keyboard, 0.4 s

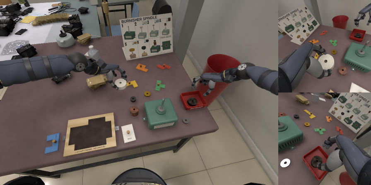R 338 574 444, -21 96 -17, -61 0 79, 58, tips 15 10 124, 24 83 125, 6 84 125, -10 40 66, -21 39 59. L -94 485 420, 37 91 -20, -46 0 -89, 49, tips 15 -15 124, 24 -79 125, 6 -79 125, -10 -42 56, -22 -42 51. Base. Head 2 53. Camera 711, 0 80 60, 100 0 0

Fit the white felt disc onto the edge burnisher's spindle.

L> d92 r6 s19 e11 x15
